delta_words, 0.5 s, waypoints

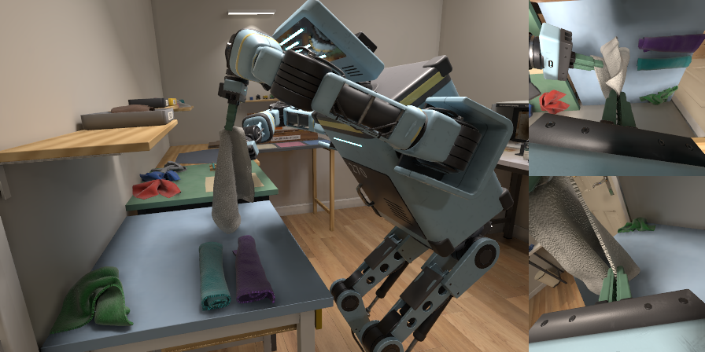R -115 216 928, -26 39 -88, -91 20 36, 3. L -103 77 878, -24 97 -6, -7 -8 -99, 4. Base. Camera 1162, -1 25 97, 100 5 0

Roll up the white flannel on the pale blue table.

R right 5 up 13 away 24 tipaway 10 ccw 6 tipleft 1 close 3 L right 7 down 5 near 9 cw 13 tipright 2 close 4 B500500500
